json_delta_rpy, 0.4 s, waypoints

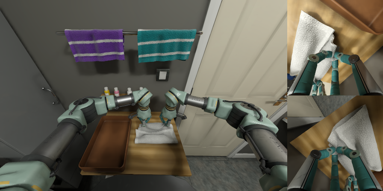R 546 -157 63, 7 1 -100, -49 87 -3, 6, tips 0 -7 147, 8 8 147, -13 6 146. L 547 -2 62, 6 0 -100, 51 86 3, 6, tips 0 5 146, 10 -9 146, -13 -7 143. Base. Head 0 35. Camera 116 -1 598, 82 0 -58, 0 -100 0

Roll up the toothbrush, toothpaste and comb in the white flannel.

{"right": {"position": {"x": 21.7, "y": -0.8, "z": -36.1}, "rotation": {"roll": 0.0, "pitch": 2.4, "yaw": 0.1}, "grip": 0.13, "thumb": {"thumb_x": 0.0, "thumb_y": 21.4, "thumb_z": -13.9}, "index": {"index_x": -28.1, "index_y": -19.0, "index_z": -22.2}, "middle": {"middle_x": 25.4, "middle_y": -13.4, "middle_z": -18.0}}, "left": {"position": {"x": 21.7, "y": 0.1, "z": -35.9}, "rotation": {"roll": 0.1, "pitch": 2.3, "yaw": 0.0}, "grip": 0.07, "thumb": {"thumb_x": 0.0, "thumb_y": -19.9, "thumb_z": -13.5}, "index": {"index_x": -27.0, "index_y": 19.0, "index_z": -20.8}, "middle": {"middle_x": 16.8, "middle_y": 9.4, "middle_z": -10.3}}, "head": {"pan": -0.1, "tilt": 0.0}}
